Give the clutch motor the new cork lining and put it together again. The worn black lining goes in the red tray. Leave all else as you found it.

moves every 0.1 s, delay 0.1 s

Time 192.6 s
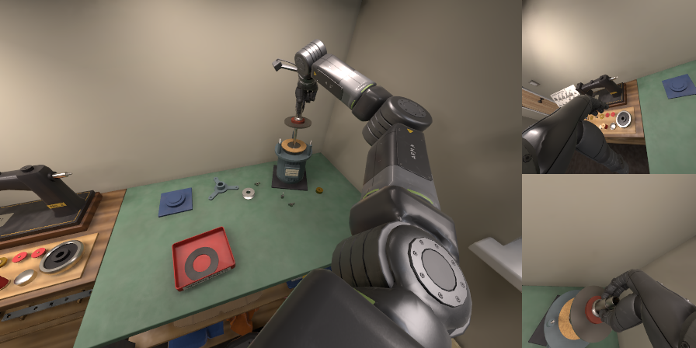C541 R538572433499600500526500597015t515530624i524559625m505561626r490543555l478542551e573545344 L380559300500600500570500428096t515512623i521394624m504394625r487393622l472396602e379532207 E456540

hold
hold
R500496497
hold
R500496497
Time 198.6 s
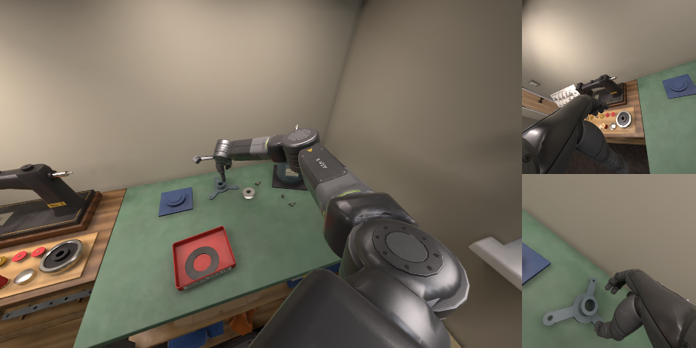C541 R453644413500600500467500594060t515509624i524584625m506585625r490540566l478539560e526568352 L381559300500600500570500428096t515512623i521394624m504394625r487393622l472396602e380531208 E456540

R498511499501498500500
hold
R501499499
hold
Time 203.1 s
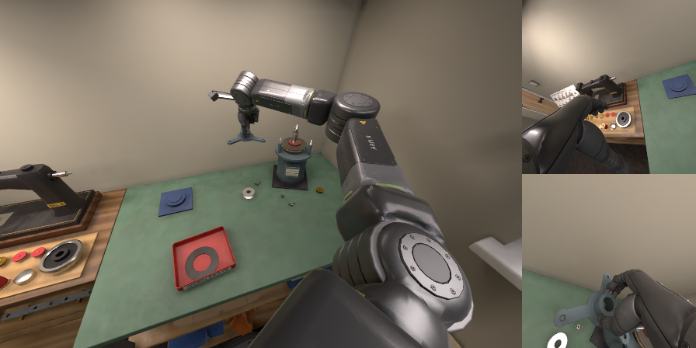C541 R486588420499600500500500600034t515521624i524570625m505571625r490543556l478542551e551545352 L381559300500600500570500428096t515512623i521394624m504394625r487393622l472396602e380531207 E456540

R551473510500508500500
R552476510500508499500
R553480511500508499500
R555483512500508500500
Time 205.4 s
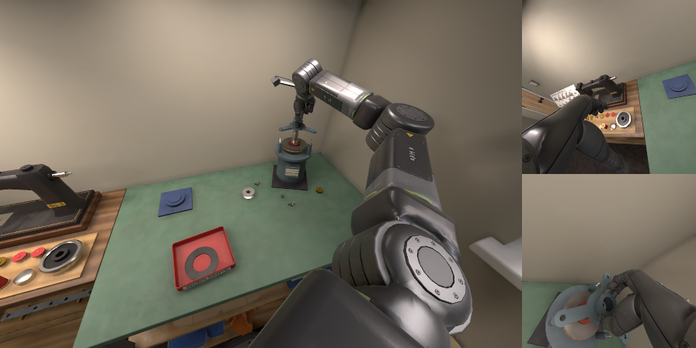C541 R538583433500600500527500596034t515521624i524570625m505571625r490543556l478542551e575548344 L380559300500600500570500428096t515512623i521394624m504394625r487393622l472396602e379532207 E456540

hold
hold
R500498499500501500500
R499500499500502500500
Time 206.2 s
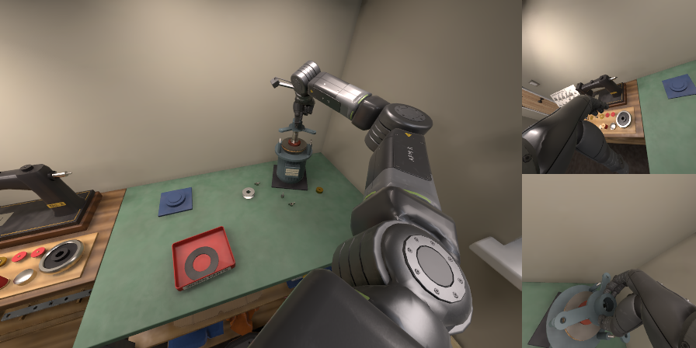C541 R538585433500600500529500596034t513521624i524570625m506571625r490543556l478542551e575548344 L380559300500600500570500428096t515512623i521394624m504394625r487393622l472396602e379532207 E456540

R500503498t503520495
R500503498
R499503498
R500503498
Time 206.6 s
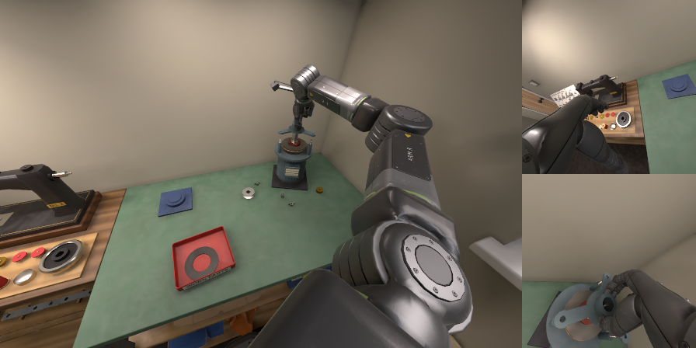C541 R538588433500600500529500596034t514521624i524570625m506571625r490543556l478542551e575549344 L380559300500600500570500428096t515512623i521394624m504394625r487393622l472396602e379532207 E456540

R500503498
R500503498
R500503498
R500503498
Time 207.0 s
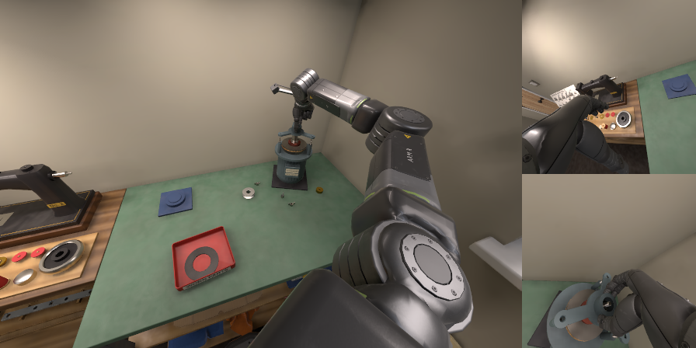C541 R538590433500600500529500596034t514521624i524570625m506571625r490543556l478542551e575550344 L380559300500600500570500428096t515512623i521394624m504394625r487393622l472396602e379532207 E456540

R500503498
R500503498
R500503498e500499500
R500503498e500499500
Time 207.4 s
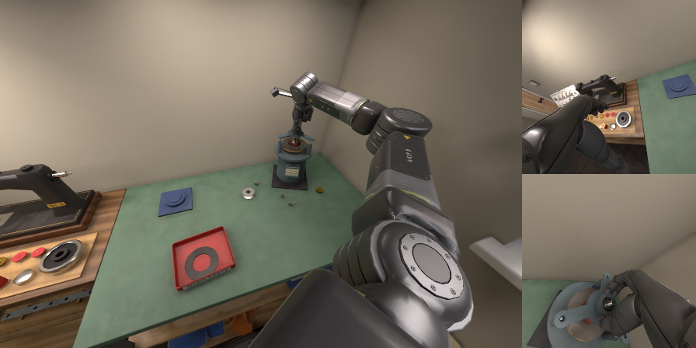C541 R538593433500600500529500596034t514521624i524570625m506571625r490543556l478542551e576550343 L380559300500600500570500428096t515512623i521394624m504394625r487393622l472396602e379532207 E456540

R500503498e500497499
R500504498
R500503498
R500503498
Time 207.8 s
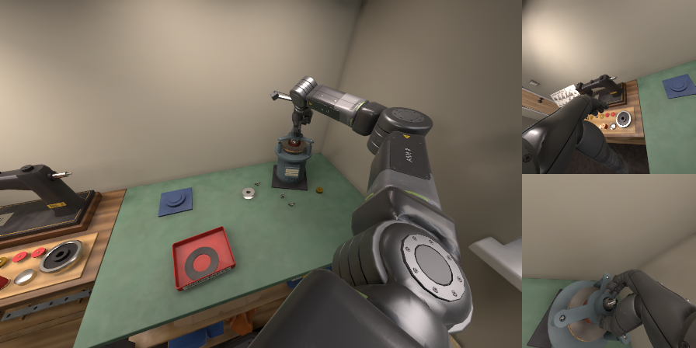C541 R538595433500600500529500596034t515521624i524570625m506571625r490543556l478542551e576550343 L380559300500600500570500428096t515512623i521394624m504394625r487393622l472396602e379532207 E456540

R500503498
R500503498
R500503499
R500503499
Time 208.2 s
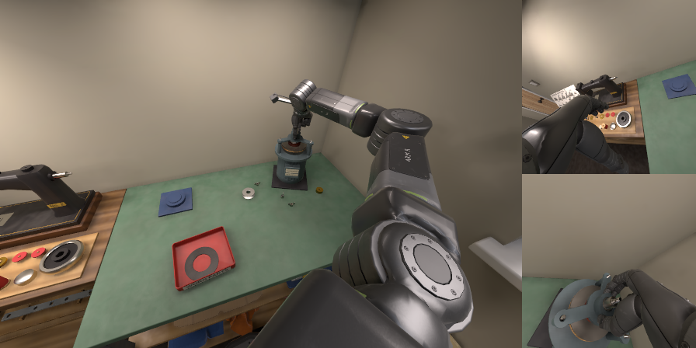C541 R538598433500600500529500596034t515521624i524570625m506571625r490543556l478542551e576551343 L380559300500600500570500428096t515512623i521394624m504394625r487393622l472396602e379532207 E456540

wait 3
R500499498t501515497i499493498m500493498
Rt500505499i500498499m500498499
Rt500499500i500501500m500501500
Rt500499500i500501500m500501500
Rt500498500i500502500m500502500
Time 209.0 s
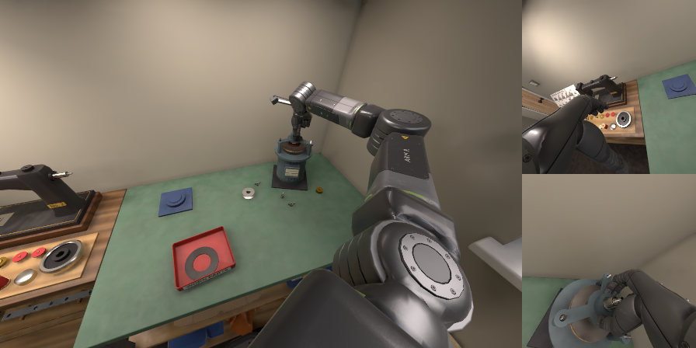C541 R538599434500600500529500596037t515520624i524571625m506572625r490543556l478542551e576551344 L380559300500600500570500428096t515512623i521394624m504394625r487393622l472396602e379532207 E456540

R500497498t500498500i500502500m500502500
R500488498t500494500i500506500m500506500r500499501l500499501
R500478498t500494500i500508500m500508500r500499502
R500467497m500506500r500498506l501498505
R500460494500499500500r500499504l501499504
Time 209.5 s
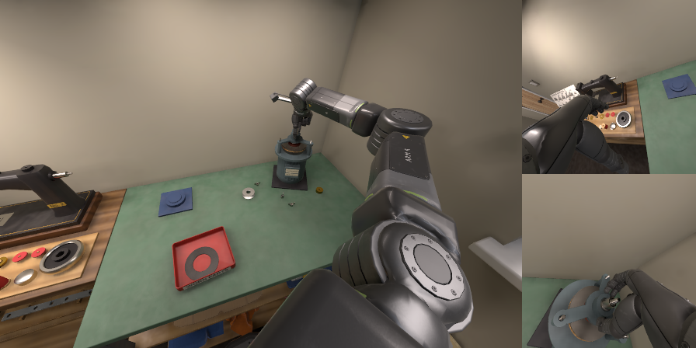C541 R538595433500600500529500596048t515515624i524577625m506578625r490542557l478541552e576550344 L380559300500600500570500428096t515512623i521394624m504394625r487393622l472396602e379532207 E456540

R499456485500498500500r501497504l501498504
R498458475r500499505l501499503
R497469465500498500500
R497485458
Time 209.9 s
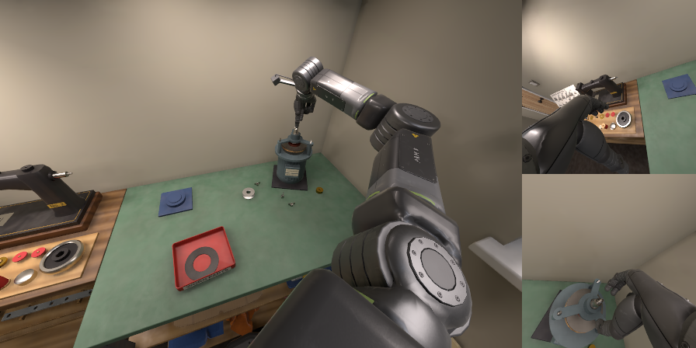C541 R538580428500600500527500596053t515513624i524581625m506581625r490540562l479539557e578548342 L380559300500600500570500428096t515512623i521394624m504394625r487393622l472396602e379532207 E456540

R497505452500498500500l500500502
R497520450r500500501
R497534452499498500500
R496542458499498500500
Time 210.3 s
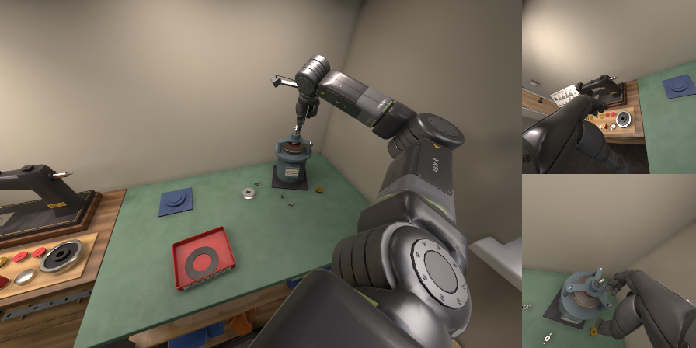C541 R536580411500600501525499597053t515512624i524581625m506581625r490540566l479539559e588552336 L380559300500600500570500428096t515512623i521394624m504394625r487393622l472396602e379532208 E456540

R496549464499498500500
R497552468499497500500
R498554473
R498554477500498501500
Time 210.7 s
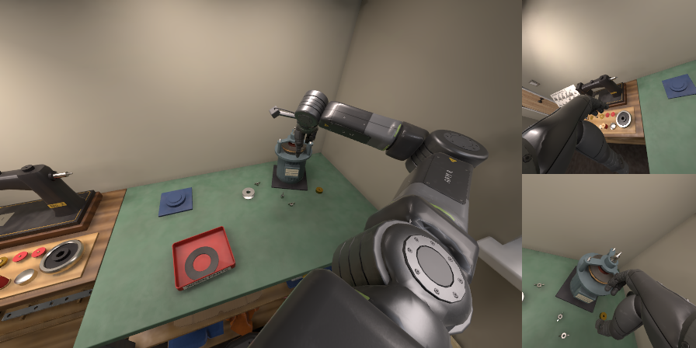C541 R535598397500600501522499597053t515512624i524581625m506581625r490540566l479539559e596557329 L380559300500600500570500428096t515512623i521394624m504394625r487393622l472396602e379532208 E456540

R497556481500498501500e505505493
R498557484500498500500e502504497
R498557487500498500500
R498557490500498500500
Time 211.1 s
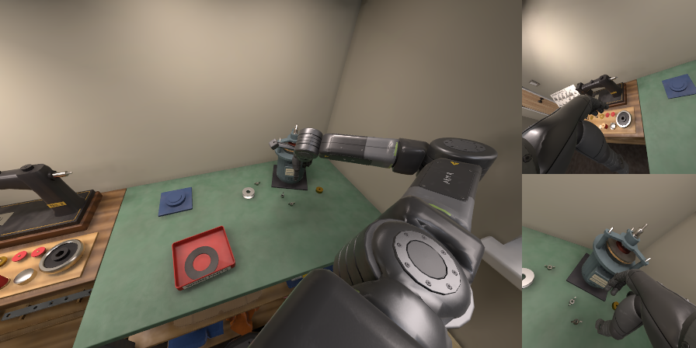C541 R535620389500600501520500598053t515512624i524581625m506581625r490540566l479539559e598558326 L380558300500600500570500428096t515512623i521394624m504394625r487393622l472396602e379531208 E456540

R499556492500498500500
R499552494500498500500
R500541497500498500500
R500530498
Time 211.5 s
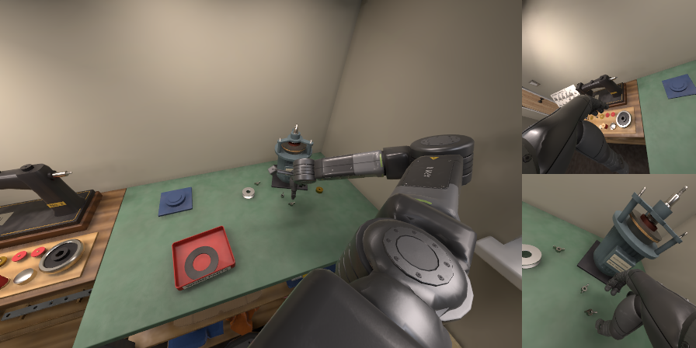C541 R534642386500600500517500599053t515512624i524581625m506581625r490540566l479539559e594558331 L380558300500600500570500428096t515512623i521394624m504394625r487393622l472396602e379531208 E456540

R500520499500499500500
R499514498
R499507499
hold
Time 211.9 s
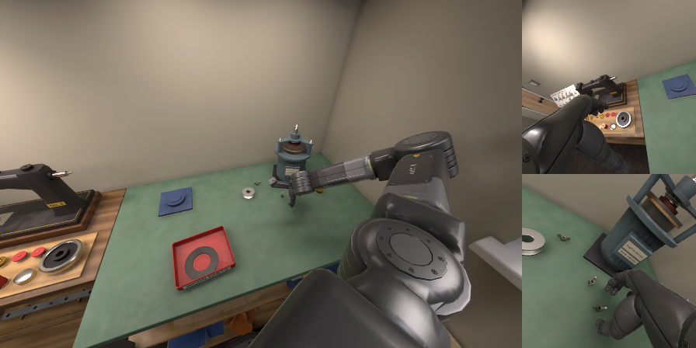C541 R534653386500600500515500599053t515512624i524581625m506581625r490540566l479539559e590559334 L380558300500600500570500428096t515512623i521394624m504394625r487393622l472396602e379531208 E456540

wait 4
R500499500
hold
hold
hold
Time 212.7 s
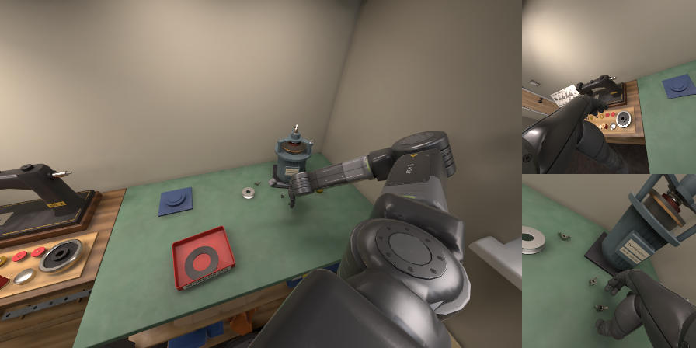C541 R534654386500600500515500599053t515512624i524581625m506581625r490540566l479539559e589559335 L380558300500600500570500428096t515512623i521394624m504394625r487393622l472396602e379531208 E456540

R500501499500493500500t500506500i499494500m500494500
R501504498500486500500t500512500i499489500m500489500
R502507498500482500500t500512500i500488500m500488500
R501508498500481500500t500502500i500499500m500499500
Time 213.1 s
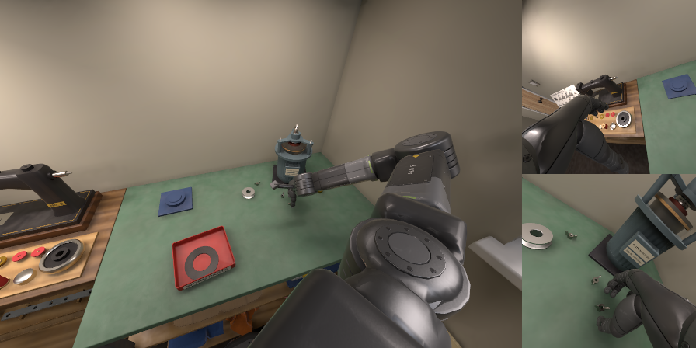C541 R535655386500600500504500600039t515520624i523573625m506573625r490540566l479539559e590559334 L380558300500600500570500428096t515512623i521394624m504394625r487393622l472396602e379531208 E456540

R500508499501481500500t501507499i500497500m500497499r500500499l500501499
R500508499501482500500t500502500i500497500m500497500r500501500l500501500
R500506499500488501500t500503500r500501500
R500504499t500503500i500498500m500498500
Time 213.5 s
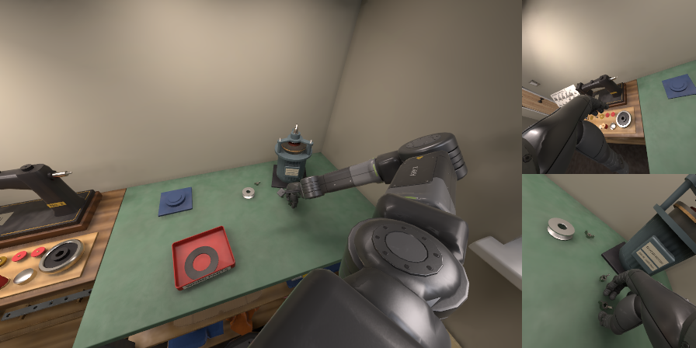C541 R535659386500600500479500598028t515526624i524568625m506568625r490540566l478539559e592559332 L380558300500600500570500428096t515512623i521394624m504394625r487393622l472396602e379531208 E456540

Rt501512497i499495499m500495498r500500498l501500498
R499500499t500502500i500499500m500499500r500499500l501500500
Rt500498501i500501501m500501501
hold
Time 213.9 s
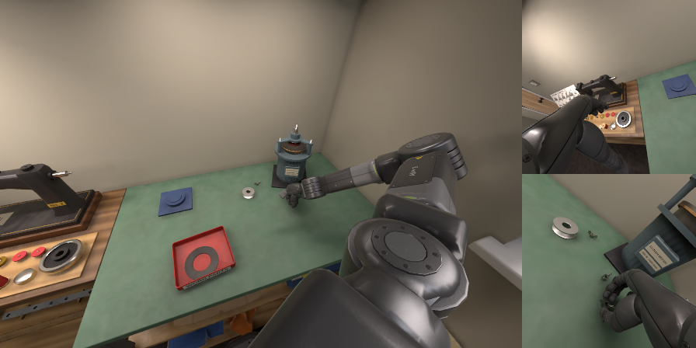C541 R535659386499600500477500597019t515531623i523565625m506565624r490540565l479539558e592559332 L380558300500600500570500428096t515512623i521394624m504394625r487393622l472396602e379531208 E456540

Rt500495501i501503501
Rt500503500i500495500m500495500
hold
Ri500494500m500495500
Rt500504500i500494500m500495500
